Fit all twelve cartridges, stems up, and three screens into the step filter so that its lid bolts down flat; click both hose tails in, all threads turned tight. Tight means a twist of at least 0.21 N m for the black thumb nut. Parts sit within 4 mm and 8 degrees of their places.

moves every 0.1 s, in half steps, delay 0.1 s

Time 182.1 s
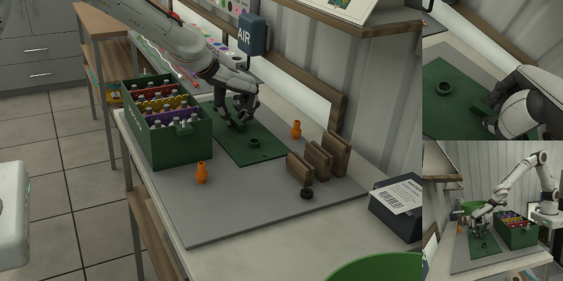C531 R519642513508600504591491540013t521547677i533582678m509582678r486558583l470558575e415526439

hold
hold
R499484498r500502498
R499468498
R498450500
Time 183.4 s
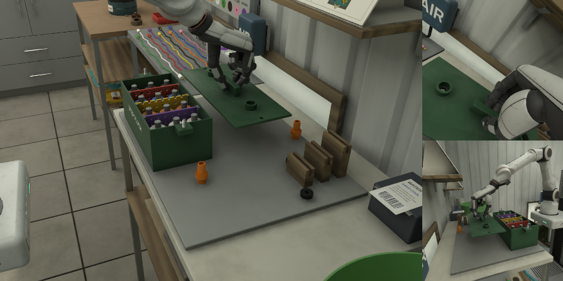C531 R514612513509599505591490539013t521547677i533582678m509582678r486561579l469559572e403517431

R438458483
R427464478
R422472474
R422480474
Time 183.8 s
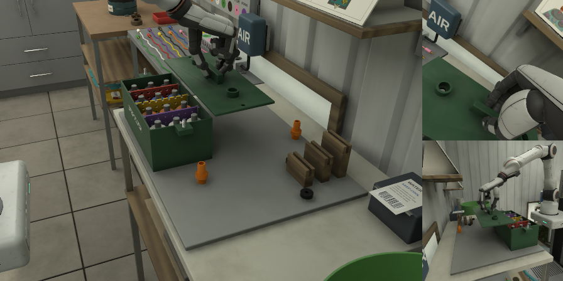C531 R501602510509599505592489538013t521547677i533581678m509582678r486561579l469559572e392512424

R418486473
R418494473
R420502474
R430510476
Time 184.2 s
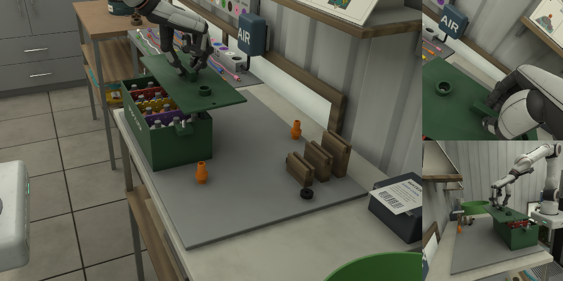C531 R483600505510599505592489538013t521547677i533582678m509582678r486561579l469559572e380509414

R441512481500502502500
R458514487
R471512491
R487506495
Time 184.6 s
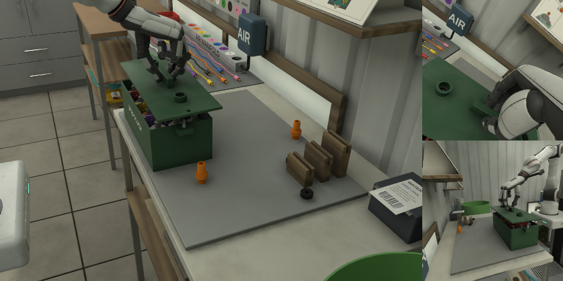C531 R470603502510599505592489537013t521547677i533582678m509582678r486561579l469559572e373508406

hold
hold
hold
R500498498500500502500
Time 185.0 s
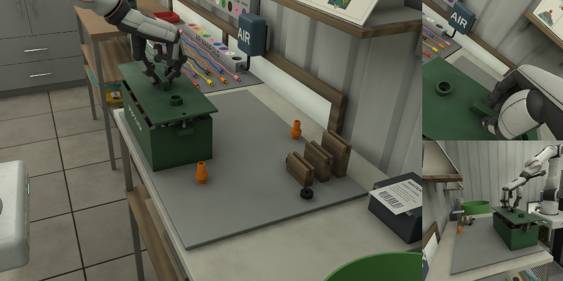C531 R469604501509599505592490538013t521547677i533581678m509582678r486561579l469559572e372508406

R500502500498500501500
R498504500497500503500
R498506500
R500506500
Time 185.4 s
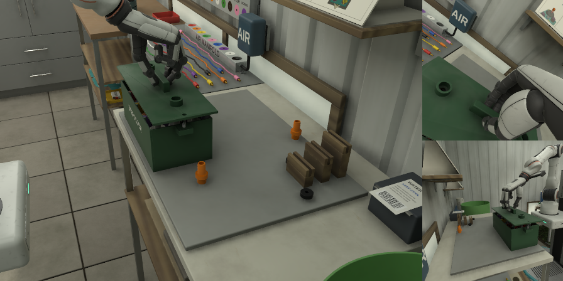C531 R469605501507600503592492538013t521547677i533581678m509582678r486561579l469559572e373508407

R500506500
R499504498500500500500
R499504498
R499506498
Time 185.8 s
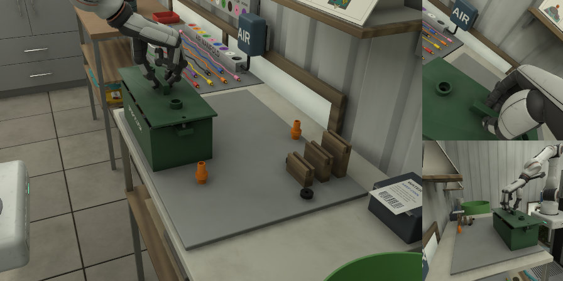C531 R469607502507600503592492538013t521547677i533582678m509582678r486561579l469559572e374508408

R499506498m499494496
R499506498
R500504498
R500506498
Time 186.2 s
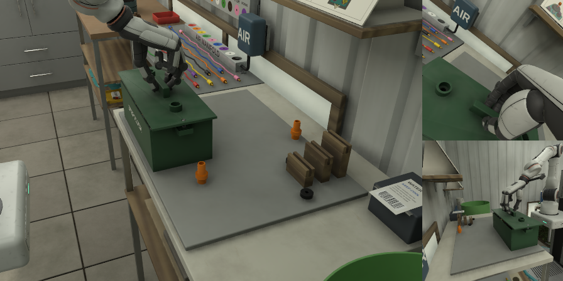C531 R469609502507600503592493538013t521547677i533581678m508582677r486561579l469559572e375508409

R499506498
R499506498
R499504498
R499502498
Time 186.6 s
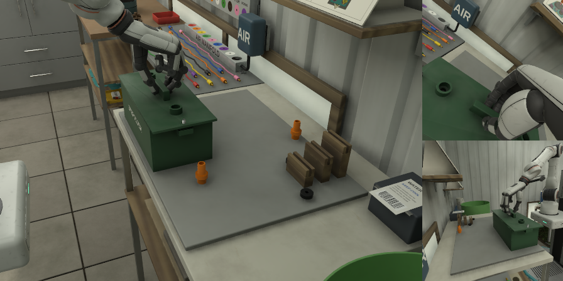C531 R469611502507600503592493538013t521547677i533581678m508582677r486561579l469559572e375508409

R500500498
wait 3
R499500498t501506498i500497499m500497499
Rt500499500i500499500m500499500
R499498498i500501500m500501500
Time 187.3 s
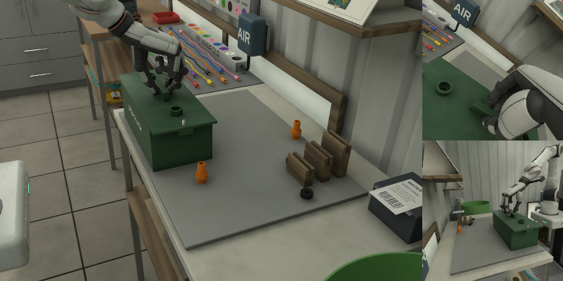C531 R469612502507600503592492538014t521547676i534582678m508582677r486561579l469559572e375508410

R499496498t500499500i500502500m500502500
R500494498t500498500i500503500m500503500
R500490498t500497500i500503500m500503500
R499478498t500493500i500510500m500508500r500500504l500500503
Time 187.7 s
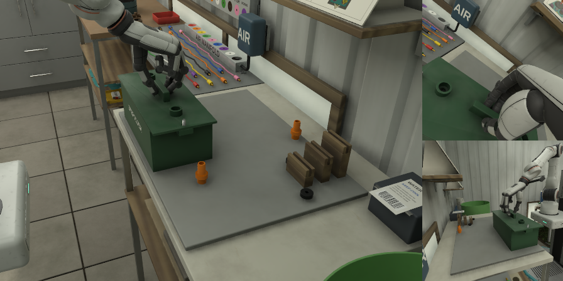C531 R469611502507600503592492538019t521544677i534584678m508585677r486561579l469559572e375508409

R499464498t501488500i500514500m500513500r500498505l500498504
R500446498t501485500i500518500m500517501r500497510l501497508
R499438498t500483500i500517500m500518501l501498507
R499446498i500513500m500514500r500500505
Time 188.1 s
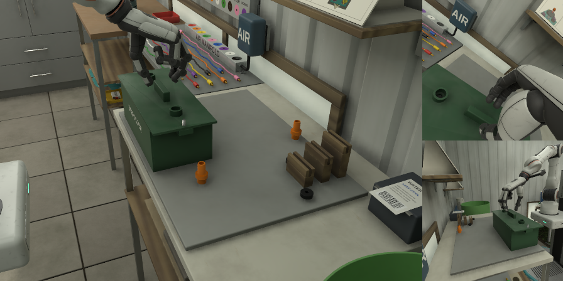C531 R469602502507600503592492538051t521530677i534602678m509602678r486558588l469556579e373508407

R499460498r500500503l500500502
R500480498r500500503l500500502
hold
Rr500499502l501500502
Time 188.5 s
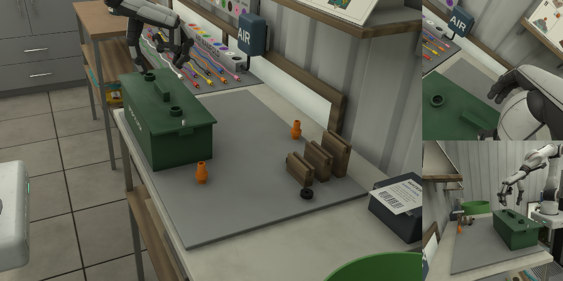C531 R468595501507600503592492538070t521521677i534612678m509612678r486558592l469556583e371508405

Rl501499501
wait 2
Rt501499500i500502500m500499500
Rt500492502i497511502m499486496
Rt500479501i493523501m498460470
Rt500470499i491526499m500453443
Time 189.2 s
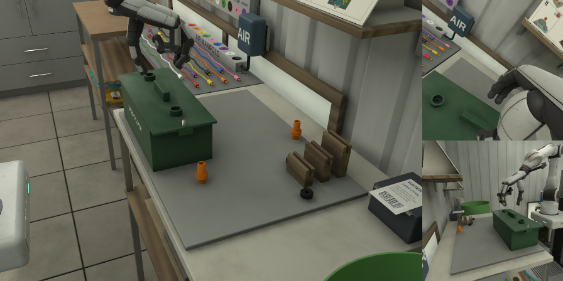C531 R468596501507600503592492538073t521518677i533616679m508608677r486557594l470555584e372508405

Rt500474497i491523496m502472445
Rm502490466
Rm501499485
Rm500499492
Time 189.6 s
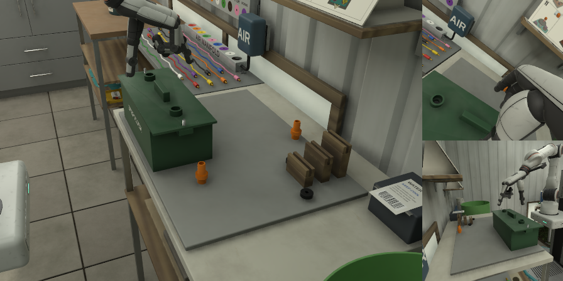C531 R468596501507600503592492538098t521486676i522647677m509563614r486557594l470555584e372508405

Rt501499500i500501500m500500495
hold
hold
R514502487t500504501i500498501
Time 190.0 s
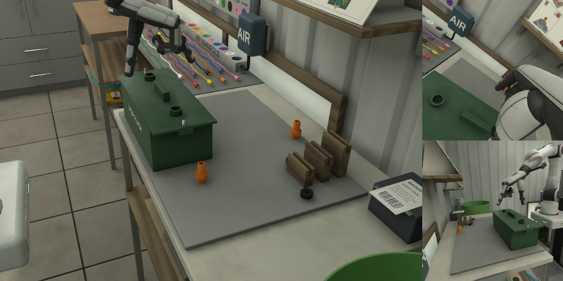C531 R468596501507600503592492538100t522484675i522649676m509562606r486557594l470555584e372508405

R531506475t500509502i500493502
R551512459t500514501i500489501
R564514448t500512501i500488501
R575514438i500488500
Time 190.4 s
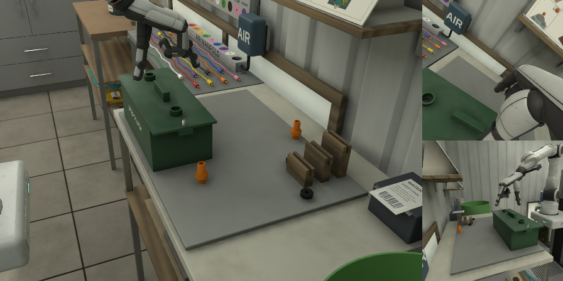C531 R475597497507600503592493538088t522492677i522641678m509562605r486557594l470555584e372508406

R580512435500502500500i500488500
R583516432i500488500
R582518434498500500500t499501498i499488500
R582518436t499507499i499488500
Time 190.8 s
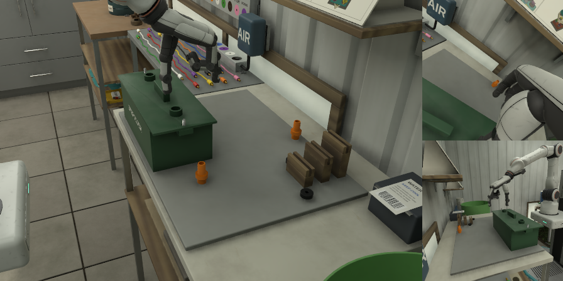C531 R492601483506600503592494537071t522501678i522624678m509562605r486557594l470555584e377509410

R582520436500500500500t500509499i500488500
R580522435t500510500i500488500
R580526435t500511500i500488500
R579526437t500512500i500489500
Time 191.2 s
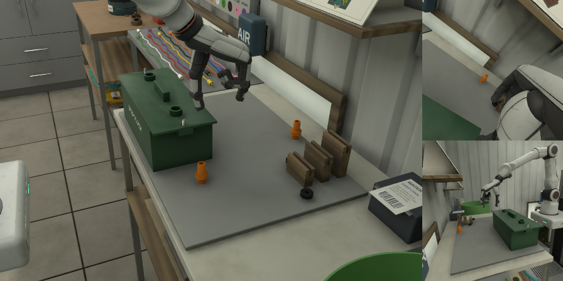C531 R510605469504600503592495538054t521510677i521609678m509562605r486557594l470555584e388510413

R580528435498500500500t500511500i500494500
R579528437t500511500i500497500
R579528437t500511500
R579526437t500501500i500498500
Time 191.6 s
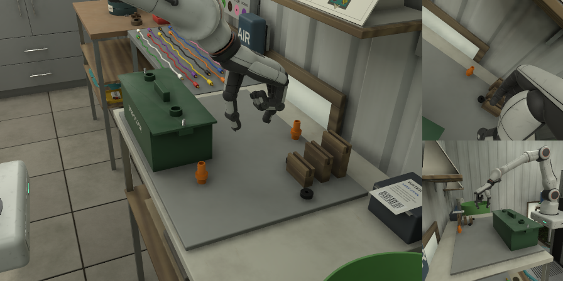C531 R528612456504600502592496539035t521524677i521599678m509562605r486557594l470555584e402514414

R579526437500502500500t500502499i500494499m500500499r500501499l500500499
R574526442t500502500i500499500m500500501r500501500l500500501
R569524447t500505500m500500501
R551520459t500504500l500500501
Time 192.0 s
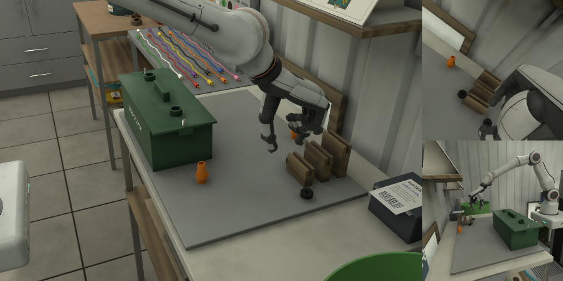C531 R545618442502600502592497538028t521529676i522596678m509561605r486557593l470555584e418521412

R538518470t500502500i500498500
R523520481t500505499i500493498m500500497r500500498l501501498
R516522487t500502500i500501500m500501500r500499500l501500500
R508526494i500503500m500500501
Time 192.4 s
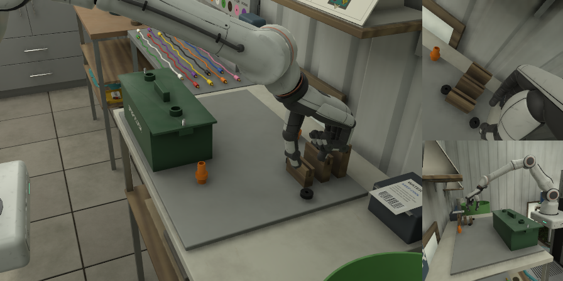C531 R555623434503600502592497538023t521534676i522595678m509561605r486558594l470555585e426526410

R502528499
R498532501
R496532501
R496532499
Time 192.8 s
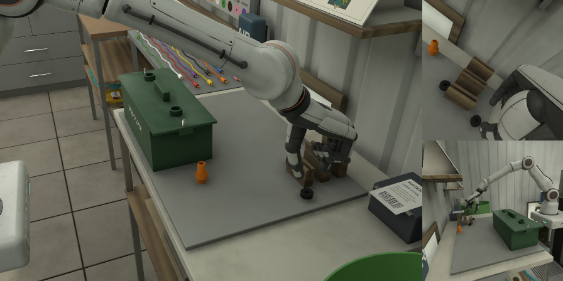C531 R556629434503600502592496538024t521535676i522598678m509562606r486557594l470555585e429528410

R498530500
R498530500
R498524500
R498512500
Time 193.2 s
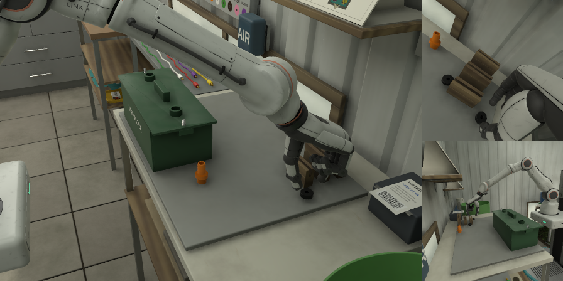C531 R556637434503600502592496538024t521535676i522598678m509562606r486557594l470555585e431530410

R498504500
hold
hold
hold
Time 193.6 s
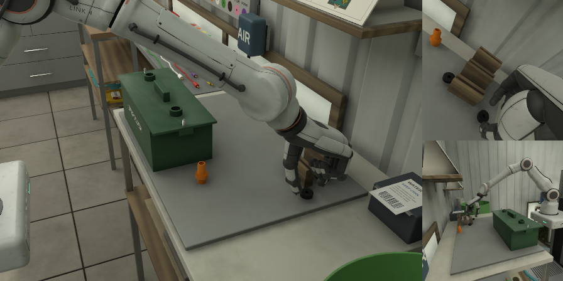C531 R556639434503600502593496538024t521535676i522598678m509562606r486557594l470555585e432531410

hold
R498498501
R498498501500498500500
R498498501
R498498500500500500500
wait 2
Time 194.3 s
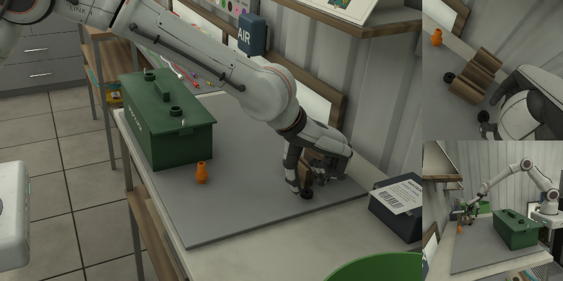C531 R556639434503600502592496538024t521535676i522598678m509562606r486557594l470555585e432531410

R498508500
R498520500
R498526500
R498520500
R498510500
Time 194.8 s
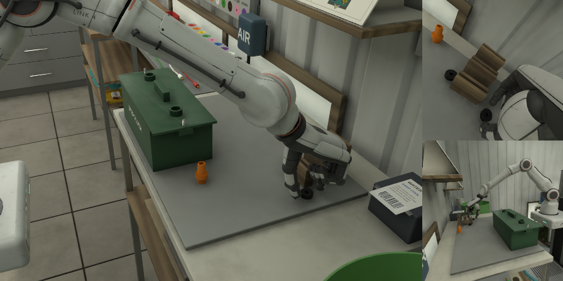C531 R556643434503600501592496538024t521535676i522598678m509562606r486557594l470555585e433532410

hold
hold
Rt500504500i500496500
hold
Rt500505500
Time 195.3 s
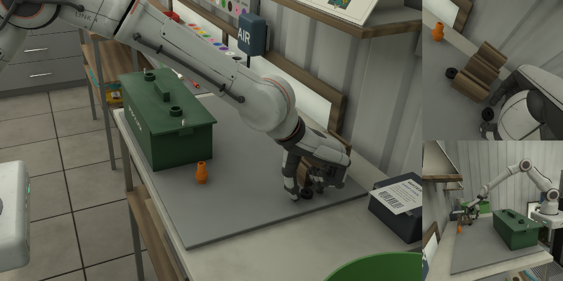C531 R556644434503600502592496538023t522535676i522597678m509562606r486557594l470555585e434532410

Rt500504500i500496500
Rt499505500i499496500
R498500500t500505500i500496500
Rt500506500i500495500
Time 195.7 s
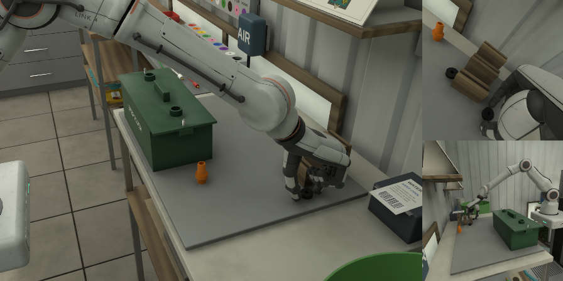C531 R556644434503600501592497538017t522538677i522592678m509561606r486557594l470555585e434532410

Rt500506500i500495500
Rt500507499i500495500
Rt500505498i500498499m500500499l500500499
Rt500509498i501494498m500500497r500501497l500501497
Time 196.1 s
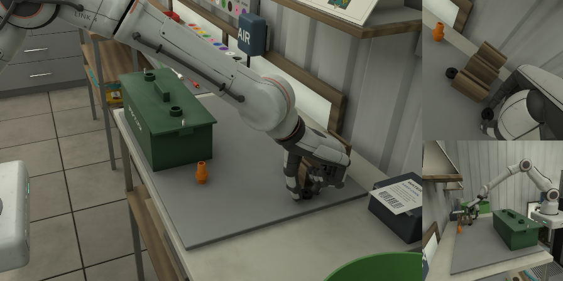C531 R556644434503600501592497538013t521540678i522589679m509561606r486557594l470555585e434532410

Rt501512497i502491497m500499495r500500496l501500496
Ri501491497m500500495r500500496l501501496
Rt501512497i501491497m500500495r500500496l501501496
Ri501491498m500500495r500500496l501501496
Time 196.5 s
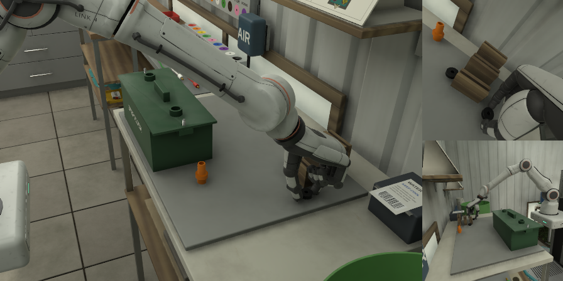C531 R556644434503600501592497538012t521541677i522588678m509561601r486557590l470556581e434532410

Rm500500496r500500496l500501497
Rm500500496r499501496l500500497
Rm500500496r499501496l500501497
R498492500m500500496r500501496l500501497
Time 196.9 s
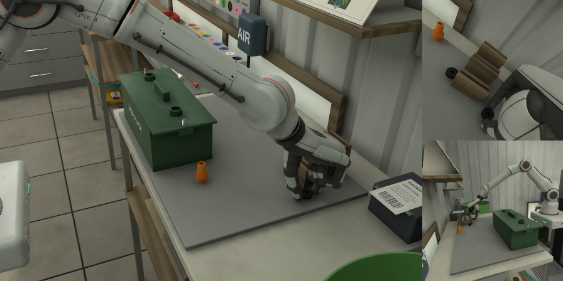C531 R556644434503600501592497538012t521542677i522588678m509562596r486557585l470557577e434532410

R498478500m500501496r500501497l500501497
R496454501t501509498i501492498r500502498l500501498
R490428506t500506499i500495499m500502498r499502499
R480418514m500501501r499502501l500500501
